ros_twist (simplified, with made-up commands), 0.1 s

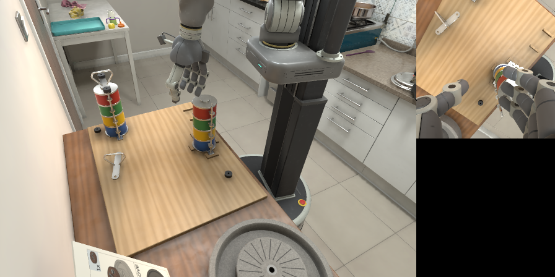R 463 188 281, 13 -5 -99, -69 -72 -6, 57, tips 0 -42 176, 30 38 178, 0 38 178, -30 37 178. Base. Camera 569 918 701, -19 -74 -64, -97 24 1

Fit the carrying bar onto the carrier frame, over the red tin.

twist: {linear: {x: 0.182, y: 0.046, z: -0.069}, angular: {x: -0.27, y: -0.34, z: 0.63}}
gripper: {position: 0.034}
thumb: {thumb_x: 0.000, thumb_y: 0.035, thumb_z: 0.000}
index: {index_x: 0.000, index_y: -0.036, index_z: 0.000}
middle: {middle_x: 0.000, middle_y: -0.036, middle_z: 0.000}
ring: {ring_x: 0.000, ring_y: -0.032, ring_z: 0.000}
cmd_vel: {linear: {x: 0.000, y: 0.000}, angular: {z: 0.00}}
